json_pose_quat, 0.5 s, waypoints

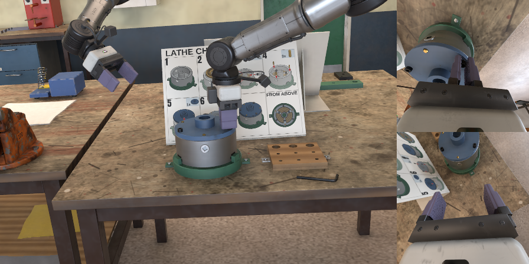R 453 -361 222, -6 74 -67, 100 8 0, 80. L 432 -55 128, 0 -1 -100, 80 60 -1, 11. Base. Camera 1381 438 499, -80 -49 -34, -50 86 -7
{"right": {"position": [0.453, -0.361, 0.222], "rotation": [0.299, -0.617, -0.673, -0.276], "gripper": 0.080}, "left": {"position": [0.432, -0.055, 0.128], "rotation": [0.003, 0.445, 0.896, -0.005], "gripper": 0.011}, "base": [0.000, 0.000, 0.000]}

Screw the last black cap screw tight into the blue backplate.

{"right": {"position": [0.453, -0.361, 0.223]}, "left": {"rotation": [0.003, 0.444, 0.896, -0.006], "gripper": 0.027}}
